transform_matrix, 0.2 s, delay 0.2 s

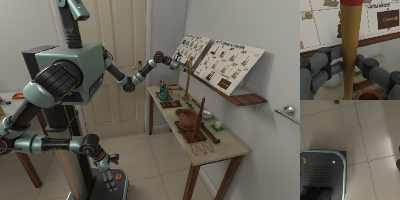R 241 -249 50, 37 3 -93, 9 -100 0, 126, tips 0 -75 146, 12 74 147, -12 74 147. L 683 293 441, 93 -9 -35, -10 -99 -2, 10, tips 0 13 144, 12 -13 146, -12 -14 145. Base. Camera 407 -735 758, 1 88 -48, 100 1 3
right matrix: 0.924 0.088 0.371 0.241 0.081 -0.996 0.034 -0.249 0.373 -0.002 -0.928 0.050; gripper: 0.126; thumb: 0.000 -0.075 0.146; index: 0.012 0.074 0.147; middle: -0.012 0.074 0.147
left matrix: 0.350 -0.103 0.931 0.683 -0.059 -0.994 -0.087 0.293 0.935 -0.025 -0.354 0.441; gripper: 0.010; thumb: 0.000 0.013 0.144; index: 0.012 -0.013 0.146; middle: -0.012 -0.014 0.145
base: 0.000 0.000 0.000

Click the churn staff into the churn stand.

right matrix: 0.924 0.088 0.372 0.241 0.081 -0.996 0.035 -0.250 0.374 -0.003 -0.928 0.050
left matrix: 0.339 -0.252 0.906 0.699 -0.113 -0.967 -0.227 0.214 0.934 -0.025 -0.357 0.419; gripper: 0.000; thumb: 0.000 -0.013 0.130; index: 0.012 0.010 0.134; middle: -0.012 0.013 0.130
